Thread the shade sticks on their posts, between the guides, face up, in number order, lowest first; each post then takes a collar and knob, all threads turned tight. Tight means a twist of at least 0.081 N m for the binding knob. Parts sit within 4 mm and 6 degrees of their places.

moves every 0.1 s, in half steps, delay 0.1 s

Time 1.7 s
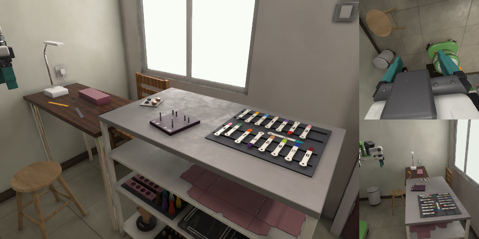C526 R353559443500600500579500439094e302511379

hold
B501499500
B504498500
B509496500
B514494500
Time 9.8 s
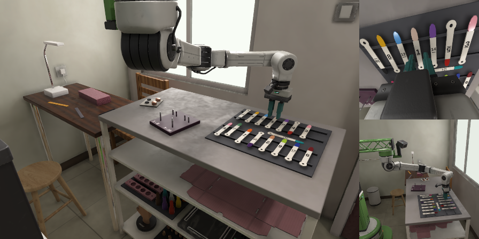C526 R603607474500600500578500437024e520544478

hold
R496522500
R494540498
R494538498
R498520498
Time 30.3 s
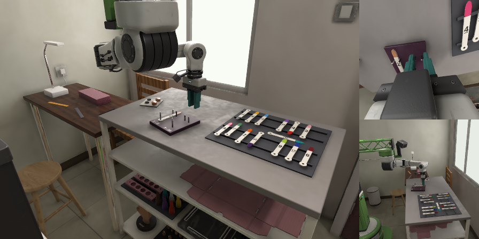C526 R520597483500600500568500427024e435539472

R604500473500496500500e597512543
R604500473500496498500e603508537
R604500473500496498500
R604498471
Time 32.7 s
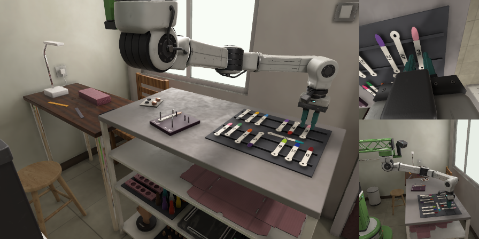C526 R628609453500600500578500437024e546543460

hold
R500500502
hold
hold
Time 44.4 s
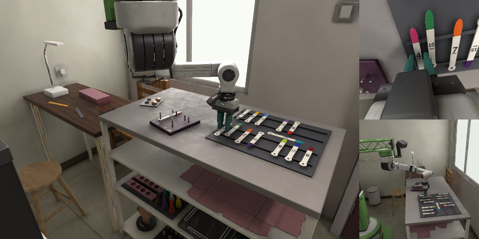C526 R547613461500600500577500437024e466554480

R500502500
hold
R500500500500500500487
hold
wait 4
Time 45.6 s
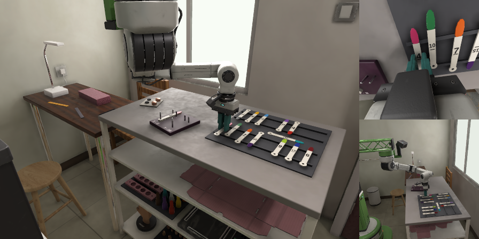C526 R546614461500600500577500437015e466555480

R500470500500500500495e503480508
R492450505500500500504e495468510
R479438512e480464507
R456440523500504500500e452460501
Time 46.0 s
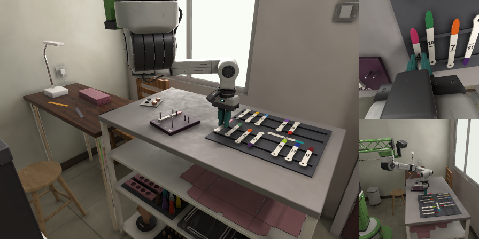C526 R546608461500600500577500437015e466551481

R432450535498506500500
R417470544498508502500
R411486546500508502500
R409496547500508500500
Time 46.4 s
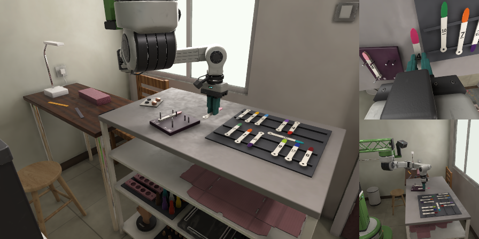C526 R533598468500600500575500434015e451544479

R407500547500508500500
R409500547500508502500e412480452
R409500549500508502500e422476451
R409500549500508500500e426480447
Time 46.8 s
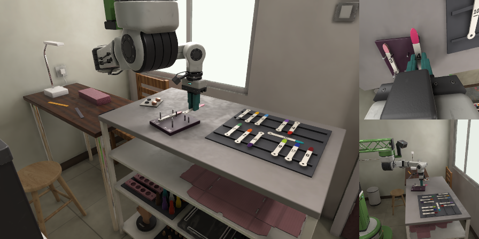C526 R514597478500600500571500429015e432541470

R411502546500508500500
R423504540500506502500
R440508530500506502500
R461512519
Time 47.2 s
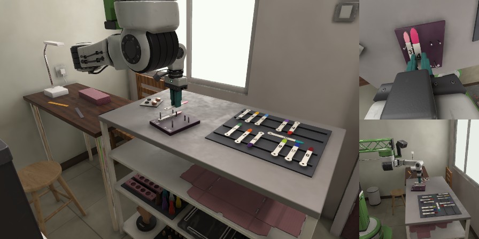C526 R496598488500600499567500425015e418538459

R479514512
R492512505
R498508502
R502504500
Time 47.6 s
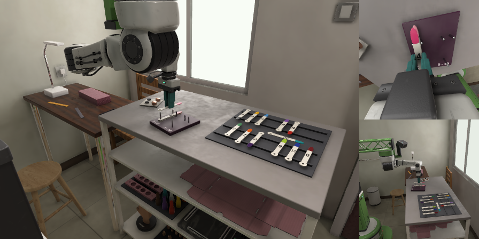C526 R490601491500600500565500424015e416539456

hold
hold
hold
R498502500
R498506500
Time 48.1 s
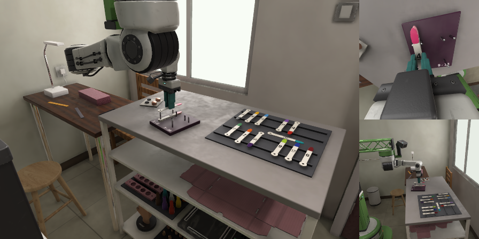C526 R490601491500600500565500424015e416539456

R500508500
R500510500
R500510500
R500510500
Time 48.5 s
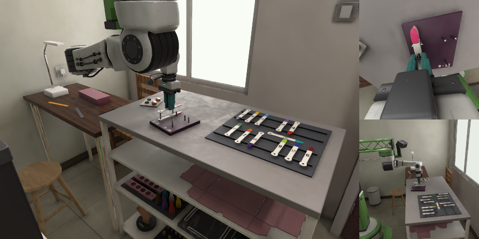C526 R490603491500600500565500424015e416540456

R500510500
R500512500
R500512500
R500510500
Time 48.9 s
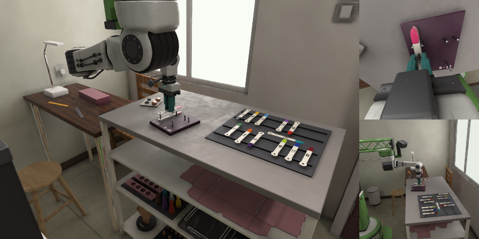C526 R490605491500600500565500424015e416542455

R500510498
R500512498e498500498
R500512500
R500510500
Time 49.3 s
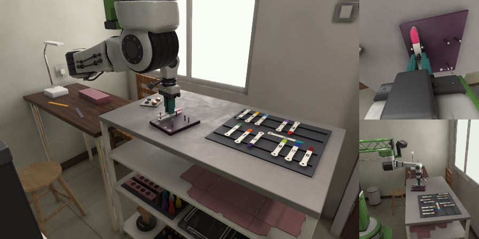C526 R490608491500600500565500424015e416543455

R502510500
R500510500
R500510500
hold
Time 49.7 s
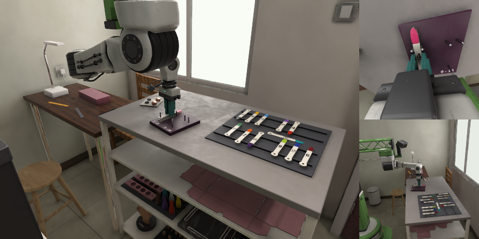C526 R490610491500600500565500424015e416544455

hold
R500500500500500500510
R500500500500500500509
hold
hold
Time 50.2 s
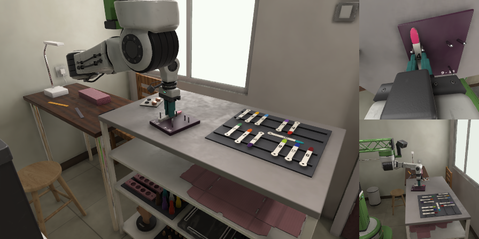C526 R490611491500600500565500424015e416544455

hold
hold
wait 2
R500484500
R502468498500502500500
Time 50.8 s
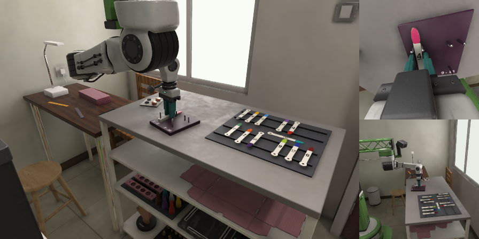C526 R490611491500600500565500424024e416544455

R510448497500508500500
R526438494500516500500
R557450488500536500500
R587468482500556500500e554476560
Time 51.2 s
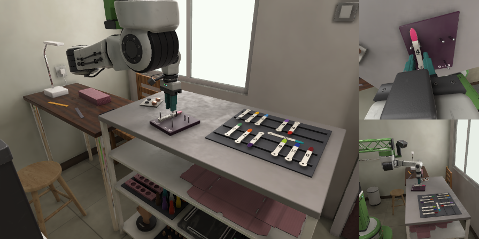C526 R493602490500600500561500421024e417539457

R603486479500568500500e573482569
R605494477500570500500e581488566
R607500476500570500500
R607500476500568498500
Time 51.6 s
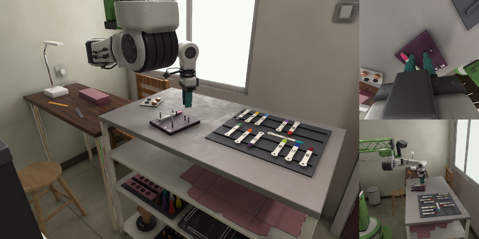C526 R512597486500600500520500402024e432535471

R607500476500568498500
R607498476500570500500
R607500476500570500500e607488541
R607500476500570500500
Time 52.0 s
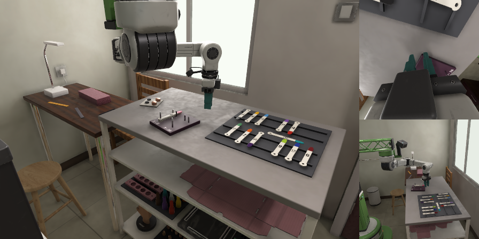C526 R535597481500600500469500405024e453535482

R607498476500570498500
R607498476500570498500
R605500477502568500500
R607500476502568500500e612492502
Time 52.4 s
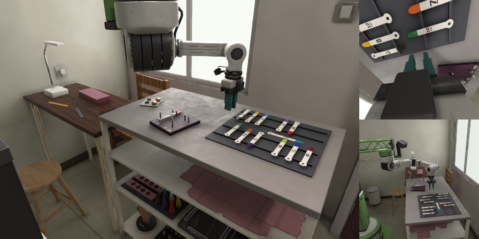C526 R558597476500600500426500433024e476534487

R607498476500570498500e606486496
R605498479500570498500
R605500477500570500500
R607500476500570500500
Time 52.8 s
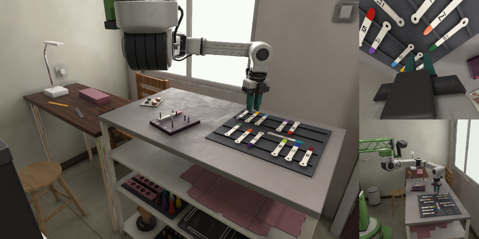C526 R580597471500600500402500478024e499532486

R607498476500570498500
R607500476500570498500e598490463
R605508477502568498500
R599516479502564498500
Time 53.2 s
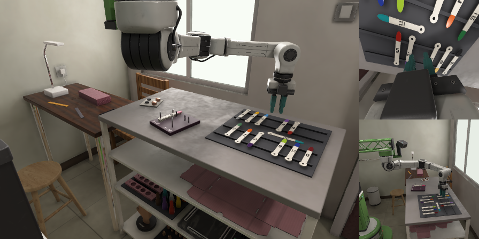C526 R603597465500600499404500529024e522531479

R573532485500548500500
R544546493500530500500
R520544499502514498500
R506532500502506498500
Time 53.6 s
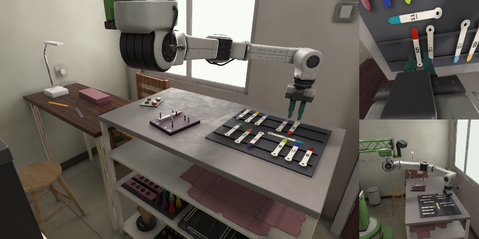C526 R619604462499600500421500561024e538534470

R500518500
R500510502
R500504502
hold
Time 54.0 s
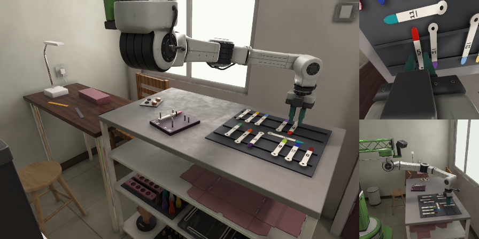C526 R620609462500600500422500563024e538537469

hold
hold
R500512500
R500524500
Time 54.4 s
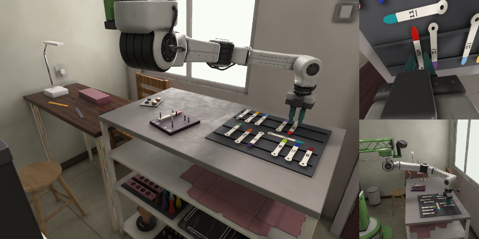C526 R620609462500600500422500563024e538537468

R500524498
R500516498500500500487
hold
hold
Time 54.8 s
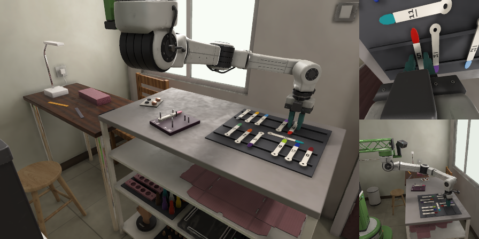C526 R620614462500600500422500563024e539540468

hold
hold
hold
R500496500
R500484500500500500495
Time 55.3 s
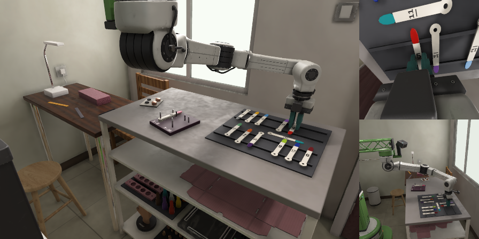C526 R620614462500600500422500563015e539540468

R498468500500500500504e495476508
R488446503500494500500
R474432506500484500500
R443436512498462500500
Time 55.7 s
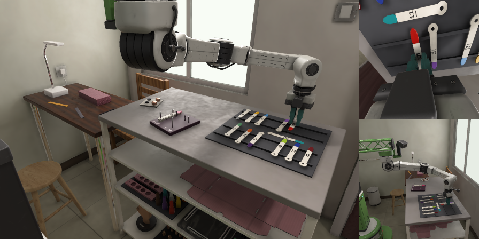C526 R619607462500600500421500562015e538536469

R413454518498444500500e417478552
R395476523500432500500e398486553
R389492522500428502500e393496546
R387500524498426502500e390504538
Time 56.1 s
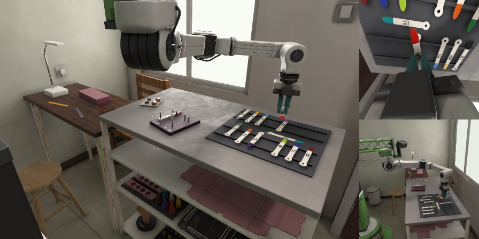C526 R603597466501600501405501530015e521531480

R385500524498424500500e390504530
R385502524498424500500
R385500524498426502500
R387502524498426502500
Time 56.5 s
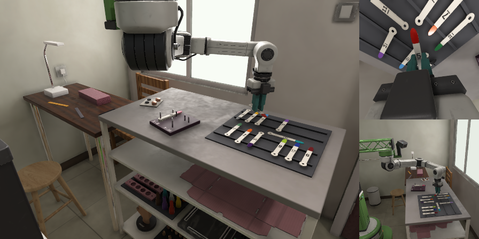C526 R579597471501600500403501476015e498532486

R387502522500426502500e386504500
R387500522500426500500e385502492
R387500524500426500500e385504484
R387500524498426502500e386510476
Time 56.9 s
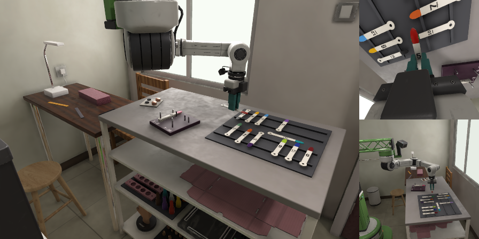C526 R555597476501600500430501429015e473533487

R387500524498426502500e385508468
R387500524500426500500e389504460
R387500524500426500500e388502452
R387498524500428500500
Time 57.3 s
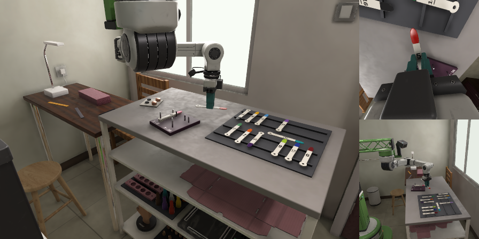C526 R531597482500600500477500403015e449535480

R387500524500428502500
R389500524500426502500
R391500524500428500500e419502434
R405502521500438500500e434500441
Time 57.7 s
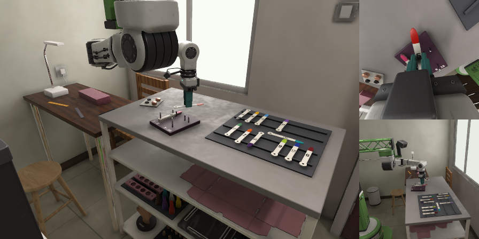C526 R508597487500600500531500405015e427536467

R425506515500452500500e452502451
R453512509500470500500
R472516506500482500500
R490514503
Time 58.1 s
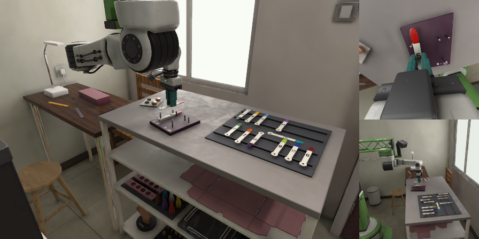C526 R492599490501600500563500422015e416537457

R498510500
hold
hold
hold
